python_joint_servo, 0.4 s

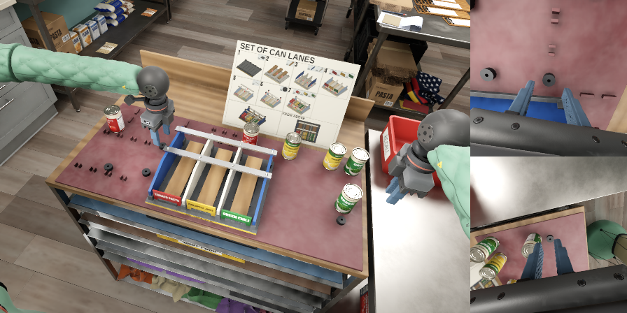R joints 121 64 -106 99 -75 100 -68, 738 -460 195, 0 0 -100, -97 -23 0, 20. L joints 113 50 -107 115 -76 85 -23, 692 214 66, -1 0 -100, 100 9 -1, 48. Torso joints 527. Camera 190 -282 756, 60 27 -75, 48 -87 7
right.servo_j([2.119, 1.112, -1.842, 1.734, -1.304, 1.749, -1.189])
right.gripper.move(0.020)
left.servo_j([1.980, 0.879, -1.872, 2.007, -1.329, 1.481, -0.399])
left.gripper.move(0.048)
torso.move(0.527)

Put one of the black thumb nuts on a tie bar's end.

right.servo_j([2.119, 1.114, -1.842, 1.736, -1.304, 1.748, -1.188])
left.servo_j([1.968, 0.886, -1.881, 2.018, -1.353, 1.464, -0.395])
